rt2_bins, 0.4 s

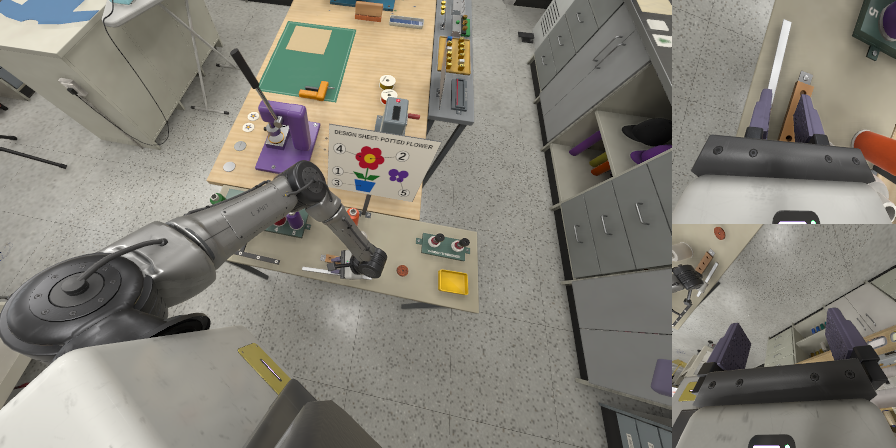R 384 -347 603, 0 0 -100, 0 -100 0, 94. L 324 130 79, -34 54 -77, 80 60 7, 30. Base. Head 39 69. Camera 203 35 894, 28 23 -93, 63 -77 0

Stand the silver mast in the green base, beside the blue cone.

0 128 128 128 128 128 128 0 126 115 108 134 148 114 174 128 128 128 128 128
